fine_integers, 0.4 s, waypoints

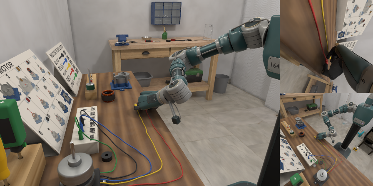R 506 -274 822, -16 -75 -64, 98 -20 -1, 8, tips 17 30 106, 18 64 107, 7 43 74, -10 40 66, -21 39 59. Base. Camera 773 449 1222, -29 -88 -38, -95 32 -1
50609,-27388,82210,18901,15477,-8946,829,1674,3022,10623,1765,6391,10740,667,4311,7407,-966,4015,6605,-2093,3945,5940,0,0,0

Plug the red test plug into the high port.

50560,-27437,81842,18869,15515,-9001,5,1787,3545,10626,1885,5730,10761,665,4317,7424,-971,3969,6603,-2068,3946,5943,1,2,0
